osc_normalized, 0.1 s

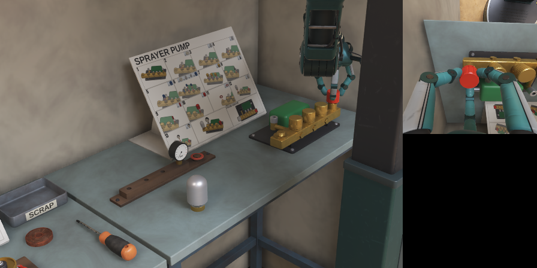R 316 -400 101, 1 0 -100, 42 91 1, 32, tips 0 -26 152, 20 12 152, -21 12 152. Base. Camera -556 896 707, 68 -59 -44, -67 -74 -3

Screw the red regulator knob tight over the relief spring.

[0.000, 0.000, 0.000, -0.005, -0.005, -0.349, 0.76, 0.000, -0.023, 0.004, 0.024, 0.012, 0.011, -0.024, 0.012, 0.011, 0.000, 0.000, 0.000]
